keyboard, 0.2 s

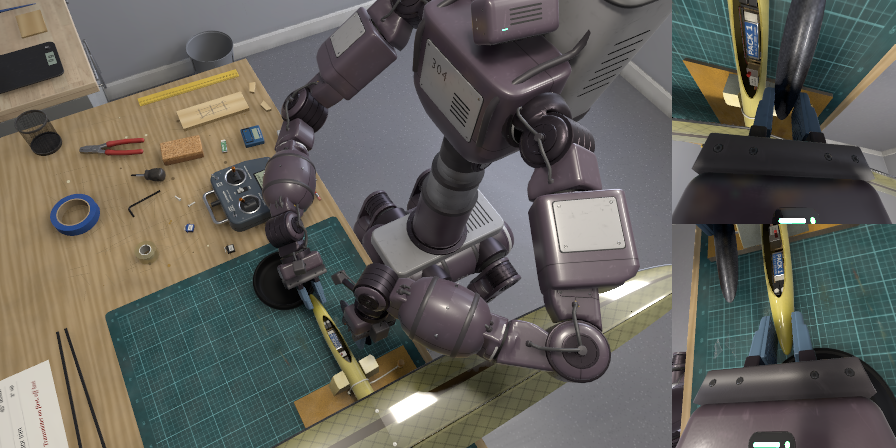R -30 1077 462, 39 53 -75, -89 0 -46, 21. L 79 1033 364, -6 98 -19, 89 14 44, 24. Camera 1124, 1 85 53, 100 -2 0

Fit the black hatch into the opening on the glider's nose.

R> x5 L> a8 r2 s7 l1 x4
